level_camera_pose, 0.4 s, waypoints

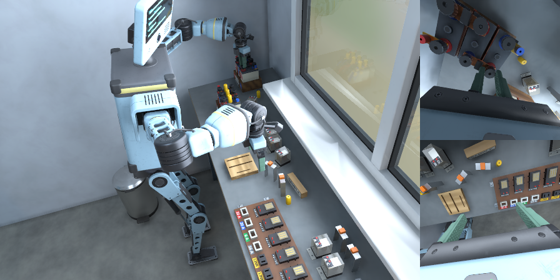R 40 863 871, 0 100 1, 23 1 -97, 110. L 50 945 1734, 0 100 0, 48 0 -88, 24. Base. Camera 1113, -10 65 75, 99 15 0
R510716468500600501523501403110 L513736684500600500548500412024 B500500500

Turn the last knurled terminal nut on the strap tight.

R510716468501600502523501403110 L513736683500600500521500402039
